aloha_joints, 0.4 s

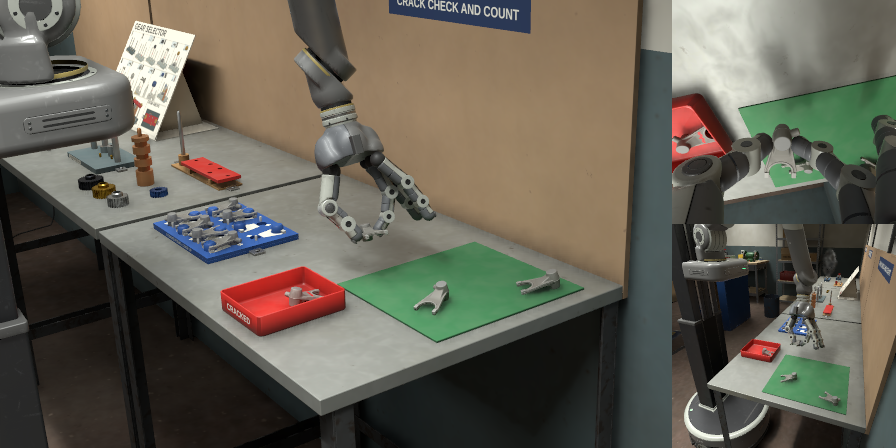R joints 8 52 13 114 -80 36 68, 536 -69 93, 4 -33 -94, 98 -19 11, 18, tips 0 -24 175, 30 101 174, 0 17 178, -30 99 175. Torso joints 945. Base. Camera -252 -1370 652, 46 82 -34, 86 -50 -5
[0.147, 0.907, 0.221, 1.991, -1.388, 0.635, 1.192, 0.12, 0.000, -0.024, 0.175, 0.030, 0.101, 0.174, 0.000, 0.017, 0.178, -0.030, 0.099, 0.175, 0.945, 0.000, 0.000, 0.000]

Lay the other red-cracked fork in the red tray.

[-0.162, 0.954, 0.152, 1.942, -1.386, 0.997, 1.323, 0.02, 0.000, -0.016, 0.173, 0.030, 0.096, 0.176, 0.000, 0.005, 0.173, -0.030, 0.094, 0.177, 0.945, 0.000, 0.000, 0.000]
